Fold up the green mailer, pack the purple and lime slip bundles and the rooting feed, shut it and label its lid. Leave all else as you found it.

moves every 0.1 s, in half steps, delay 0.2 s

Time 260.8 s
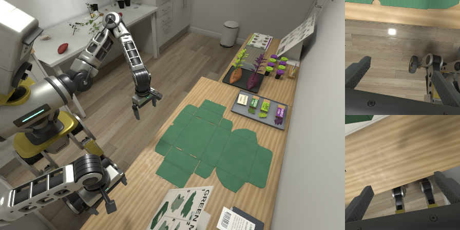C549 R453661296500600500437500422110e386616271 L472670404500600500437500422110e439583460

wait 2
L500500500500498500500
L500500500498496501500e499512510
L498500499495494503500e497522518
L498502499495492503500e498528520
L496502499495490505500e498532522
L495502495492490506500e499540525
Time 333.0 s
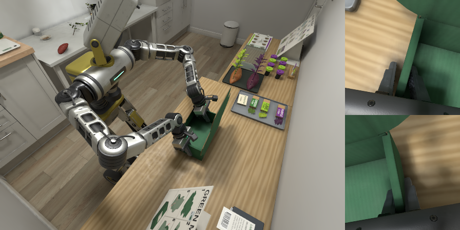C549 R529692356540589477452500413009e460623318 L559692412549587492459515410022e525635487

hold
L507532512507494496500
L506530510505494497503
L505518505496500501500
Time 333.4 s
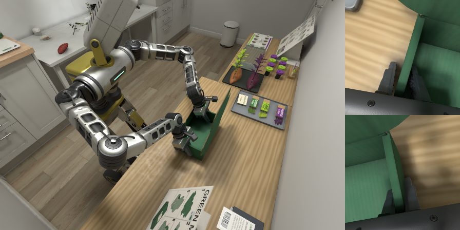C549 R529692356540589477452500413009e460623318 L559692412550587495460517410023e525635486

L501504498486506506500
L499496496481510509500
L500490494478514510500
L500492492484510506500
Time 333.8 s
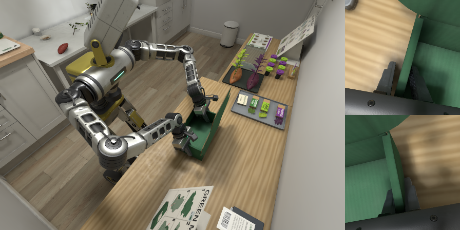C549 R529692356540589477452499413009e460623318 L558691411543589483455505411026e524635490

L501498496
hold
hold
hold
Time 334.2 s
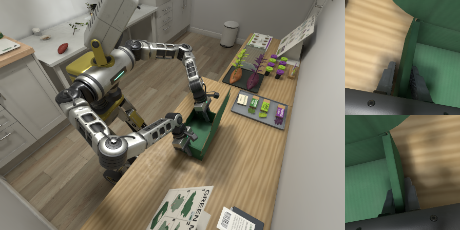C549 R529692356540589477452499412009e460623318 L558690410542588477452500412026e523635493

hold
L502504501
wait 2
L487466509
L474426518
L473410521495506495500e493458540
L480414526491512487500
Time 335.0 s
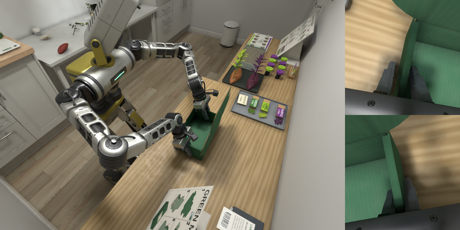C549 R529692356540589477452499412009e460623318 L554679413542588476452500412026e523632496

L509424536488514484500
L539438546486516484473
L560450550487516482500
L572460546487516482500
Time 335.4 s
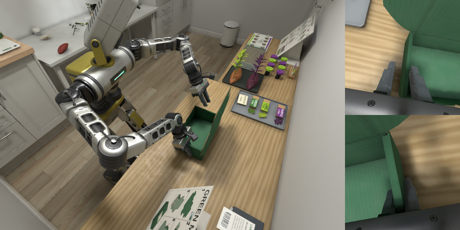C549 R529692356540589477452499412009e460623318 L556664420549580465443498418008e517626510

L582472519487516482500
L590482490487516482500
L590494463489512487500e521502469
L579500450493508490500
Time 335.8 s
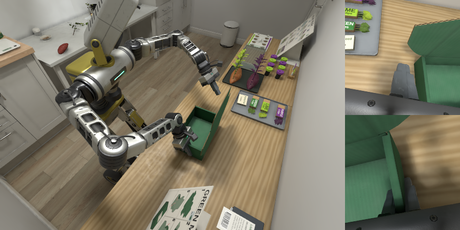C549 R529692356540589477452499412009e460623318 L575657424554567450433499426000e513626517

L540502449
L499504460
L475502485500500500500
L463504500
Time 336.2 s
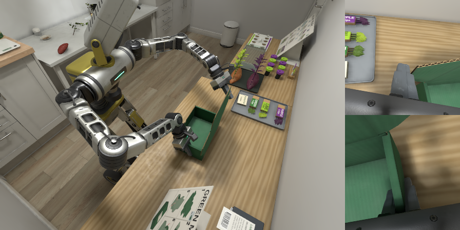C549 R529692356540589477452500412009e460623318 L582657416556564447431500428000e518626509

L449508502
L441508496
L437508486
L440508477501500502500
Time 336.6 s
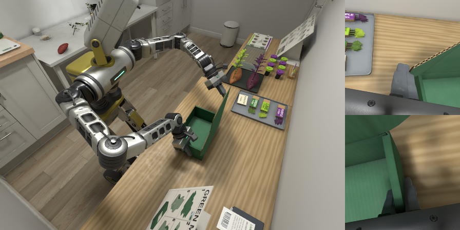C549 R529692356540589478451500413009e460623318 L573656418556564447431501428000e515627513

L445516466501492502500
L453522453499482502500
L465526446499478502500
L477526442499478502500e533514422
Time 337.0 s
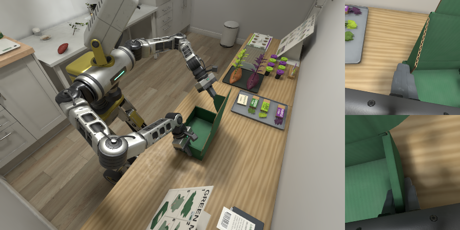C549 R529692356540589477451499413009e460623318 L561658411559564451436500423000e518629509

L494526440502478501500e530512415
L511522441502478501500e526508416
L528518437499486502500
L539512436
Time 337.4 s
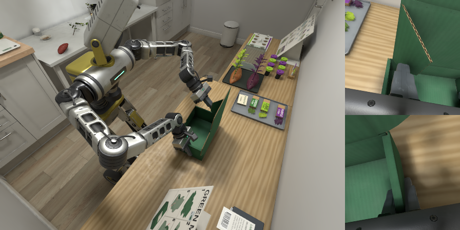C549 R529692356540589477451499413009e460623318 L559663399567564462450500413000e524631492

L527506458
L503502488
L464496523504502507500
L431490551510500517500
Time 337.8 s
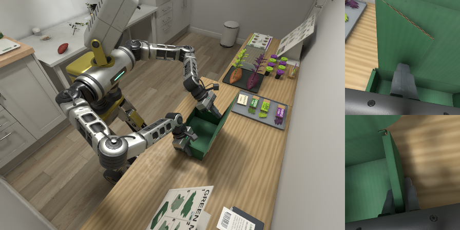C549 R529692356540589477451500413009e460623318 L564664391567564463452500412000e526632483

L417486566511500520500e494478544
L422486563512500518500e494476544
L453492541509500513500
L485498515
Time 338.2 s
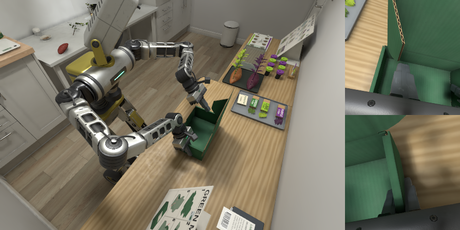C549 R529692356540589477451500413009e460623318 L546660404557575468451500413000e524628492

hold
hold
hold
hold
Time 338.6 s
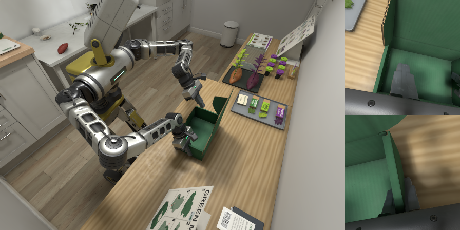C549 R529692356540589477452500413009e460623318 L545660405556576469451500413000e524628493

L506528539507500512530
R502524501499498498517 L509556571514500525500
L520578554515500529500
R498516499 L532592513515500527500
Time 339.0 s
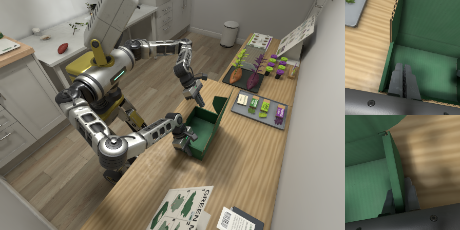C549 R529692357540589478452500412026e460623318 L546668415547584474451500413030e522629499

R486480504499500498500 L538600490512500518500
R472438511497500495500 L536592483504500507470e504530472
R469404514495496488500 L520554489
R468402510492490483500 L507516496
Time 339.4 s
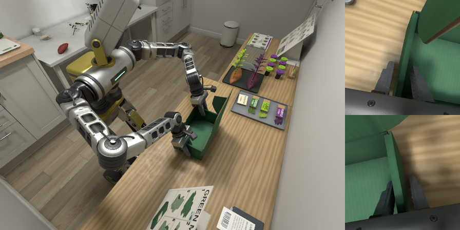C549 R526686358541589478452500412026e458619317 L553687413537591480451500413030e522636496

R471410484491486481500
R476420454491486479474
R481436428491484479500 L501502498
R494452413491484479500
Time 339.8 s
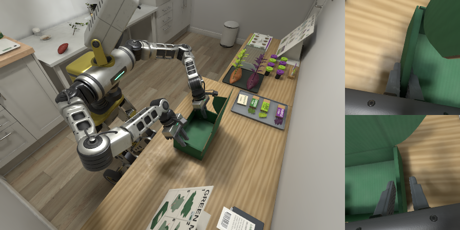C549 R519666354555580478461501408024e447610309 L554688413536591479451500413009e522636495

R521466412491484479500
R552476421491486479500
R576488436492490483500e495506496
R585498458495492488500e530502511
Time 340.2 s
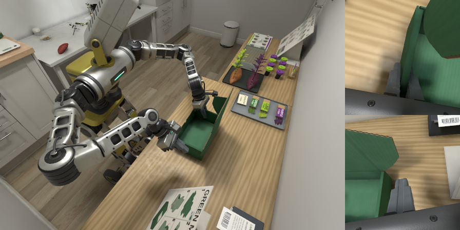C549 R524657336570569481472501404000e430612301 L554688413536591479451500413008e522636495

R564500493
R531502521
R499500531
R479502531
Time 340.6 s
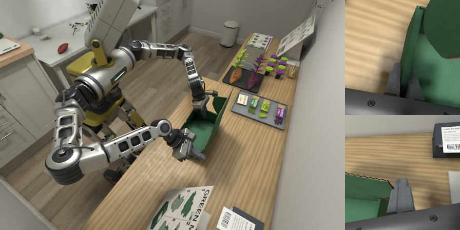C549 R537657333574565482476500403000e436612304 L554688413537591480452500412008e522636495

R470502541
R469502551
R473502557
R483504560500500500500
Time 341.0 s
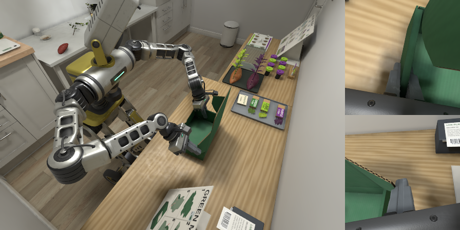C549 R531657340574564481475500403000e436612304 L554688413537591480453500412008e522636495

R498510564500508500500
R512516568502518501500
R526522562502522501500
R536524550500522500500
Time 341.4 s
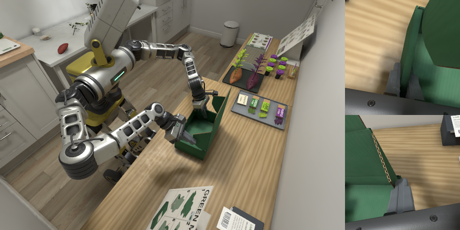C549 R529658353573564476469500405000e447612309 L554688413537591480453500412008e522636495

R544524535500522500500
R554520524502522501500
R566514510500514500500
R572510502500504500500
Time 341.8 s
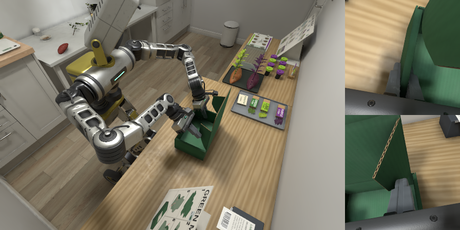C549 R541663361567564463452500412000e462614322 L554688413537591480453500412009e522636495

R549506497
R510500503502498501500
R459494520506498508500
R418488533508500515500
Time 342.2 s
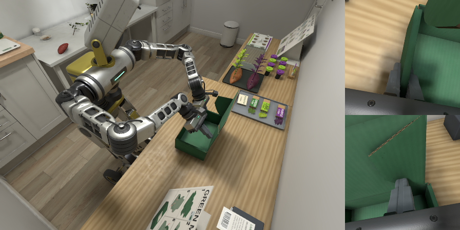C549 R548664361567565463451500413000e467616327 L554688413537591480453500412009e522636495

R400484538511500520500
R405482535511500520500
R440490520
R478496504501500504500
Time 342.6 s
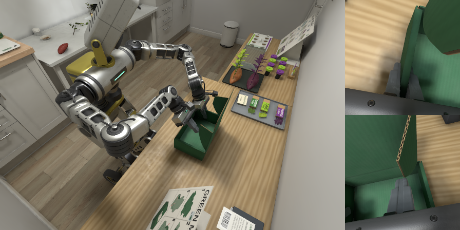C549 R527660370557576469452500412000e463612323 L554688413537591479451500413009e522636495

hold
R500500500
hold
hold
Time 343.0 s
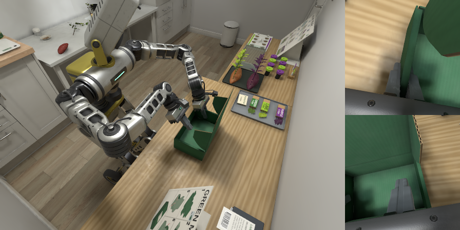C549 R526660370556576469452500412000e463611323 L554688412537591479451500413008e522636495

R500500500
R499498502
hold
R500500500
hold
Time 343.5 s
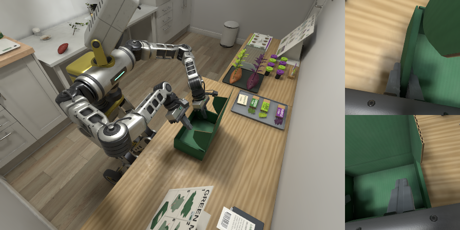C549 R526660370556577469452500412000e463611323 L554688412537591479451500413008e522636495

hold
R473492513 L500502500500500500517
R453482526 L498496501
R465486519 L488464507
L477430514
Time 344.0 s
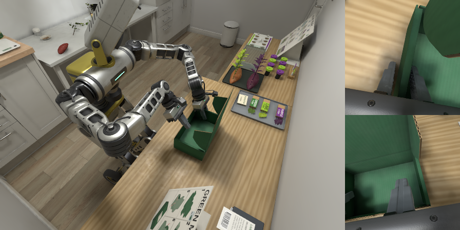C549 R521658373556576469452500412000e463610323 L553688413536591480451500413025e522636495

L470420518
R500500500 L467420520
L467426528e495462526
L464432540
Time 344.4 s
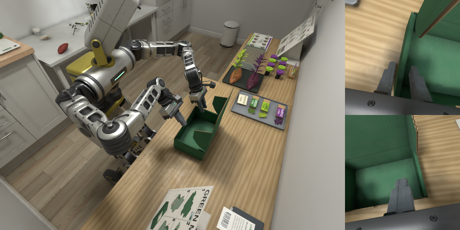C549 R520658373556577469452500412000e463609323 L546670417537591479451500413025e522630499

L464442554
L467452565
L468458570
L471462567
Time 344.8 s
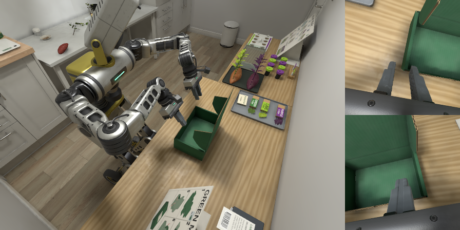C549 R520658373556577469452500412000e463609323 L540659427537590479451500413025e518624510

L482476543
L494492515
hold
hold
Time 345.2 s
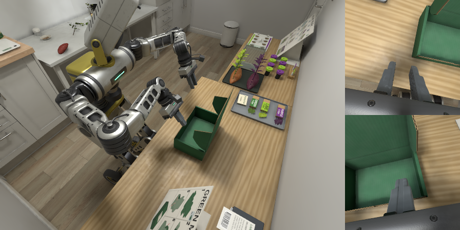C549 R519658373556577469452500412000e463609323 L535653437537591479451500413025e512622518

hold
hold
L500498500
hold
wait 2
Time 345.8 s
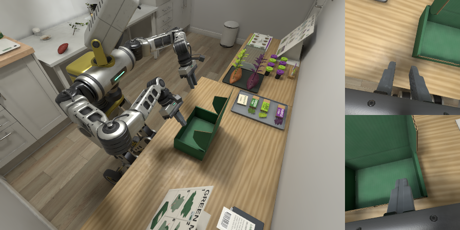C549 R520658373556577469452500412000e463609323 L535653437537591479451500413025e513621518

B500500496
B500500485
B500500470
L499500498 B500500455
R499500498 B500500443
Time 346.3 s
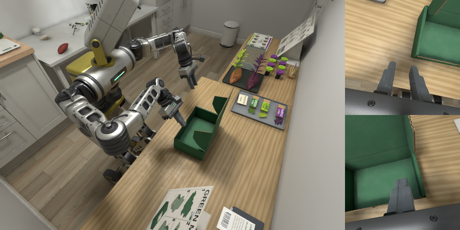C549 R518658370555576467449500414000e458609321 L535653433536591478449500414025e517621513

B500500435
B500500432
L501500498 B500500433
R500500500 B500500439
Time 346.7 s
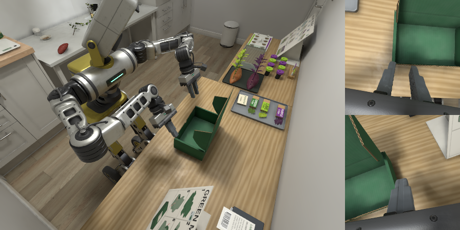C549 R504658351547577457432500426000e437609316 L534653409531591471432500427025e531621493

B500500447
L499500502 B500500459
B500500474
R501500502 L501500502 B500500490
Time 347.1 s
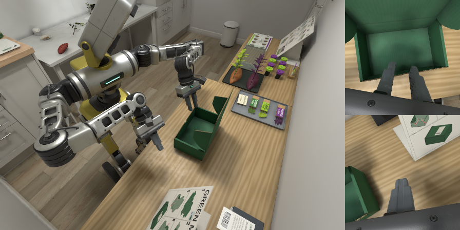C549 R491658339540577450422500437000e418609314 L530653391526591467422500438025e540621473

hold
R502500501 L501500502
hold
hold
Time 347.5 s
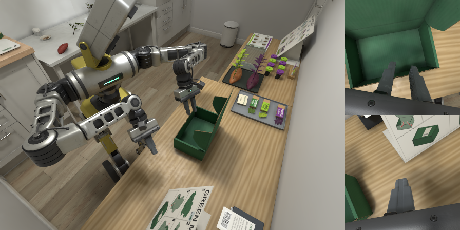C549 R488658337539577449420500440000e416609314 L529653388525591466420500440025e541621472

hold
L509512542506514500508
L518526584512528501500
L523530600512532501500
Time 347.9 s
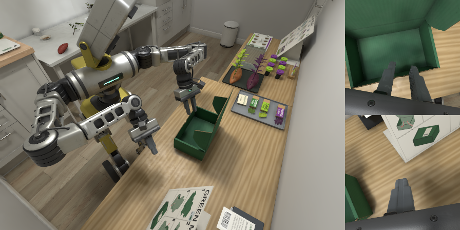C549 R488658337539577449420500440000e416609314 L529654392524591467417501444034e540622476

L529530594512534501500
L547530584515534500500
L564530574515534500500
L573530564515536500500
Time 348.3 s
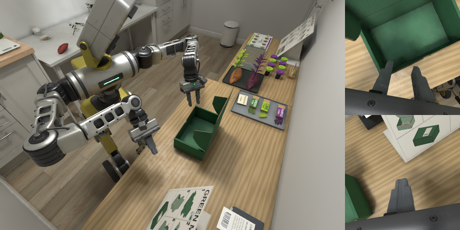C549 R488658337539577449420500440000e416609314 L538662414514595472405505470033e529621499

L579530558515536500500
L582530557515536500500
L584528557515536500500
L585526553515534500500
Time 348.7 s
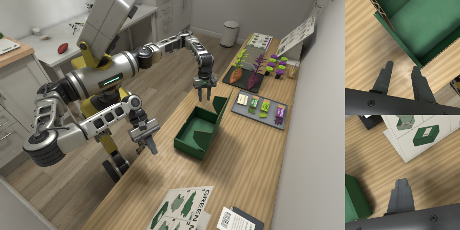C549 R488658337539577449420500440000e416609314 L554668426507597478400506494033e524620505

L587526546516534501500
L593522533515536498500
L598520520515536498500
L602518513517536499500
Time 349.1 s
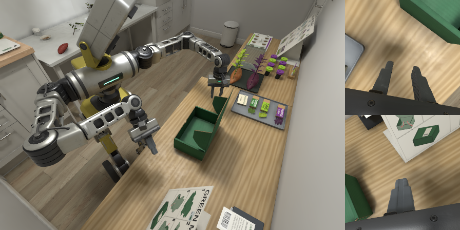C549 R488658337539577449420500440000e416609314 L573673436502599487402505521033e528622500

L600520508515536498500e545510421
L586532506513530499500
L568540503509522498500
L537532500505512497500
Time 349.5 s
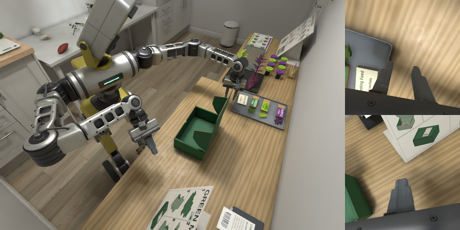C549 R488658337539576449420500440000e416609314 L596680439499600498411500547033e537625484

L513510498
hold
hold
hold
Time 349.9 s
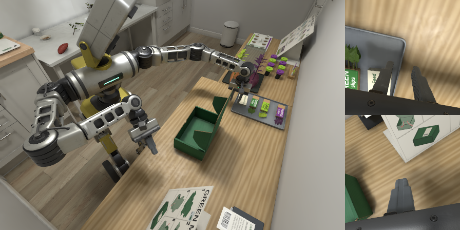C549 R488658337539577449420500440000e416609314 L599683439500600500413500549033e539627480

hold
L502524499
L503546497
L501556498
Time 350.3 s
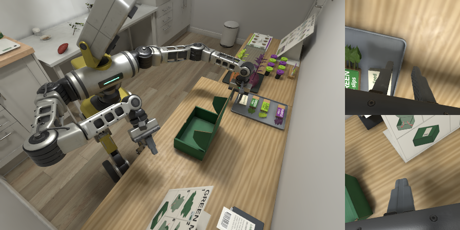C549 R488658337539576449420500440000e416609314 L599684439500600500413500549033e539627479

L500550500
L500532500
hold
hold
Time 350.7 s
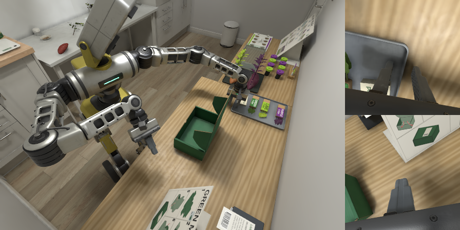C549 R488658337539577449420500440000e416609314 L599695439500600500413500549033e539630478

L500498500500500500495
hold
L500500500500500500495
hold
